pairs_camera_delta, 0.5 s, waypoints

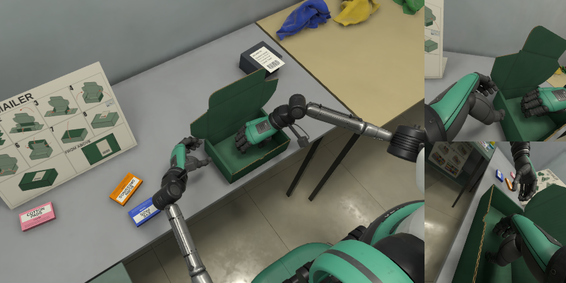R 133 21 1115, -11 43 90, -94 25 -24, 47, tips 15 15 124, 21 77 125, 4 77 125, -12 78 121, -28 80 109. L -28 30 1016, 67 -9 73, 51 78 -37, 47, tips 15 -16 124, 21 -77 125, 4 -78 125, -12 -78 121, -27 -80 109. Base. Camera 1777, 2 -52 -85

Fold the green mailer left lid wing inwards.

R: position x=+0 y=+2 z=+6 rotation rx=-0.3 ry=-0.5 rz=+0.1 grip=-4 thumb thumb_x=-1 thumb_y=+3 thumb_z=+0 middle middle_x=+0 middle_y=+0 middle_z=+0 ring ring_x=+0 ring_y=+0 ring_z=+0 little little_x=+0 little_y=+0 little_z=+0 | L: position x=-51 y=-58 z=+34 rotation rx=-1.4 ry=+3.2 rz=-6.8 grip=-1 thumb thumb_x=+0 thumb_y=+0 thumb_z=+0 index index_x=+0 index_y=+0 index_z=+0 middle middle_x=+0 middle_y=+0 middle_z=+0 ring ring_x=+0 ring_y=+0 ring_z=+0 little little_x=+0 little_y=+0 little_z=+0 | base forward=+0 left=+0 turn_left=+0.0
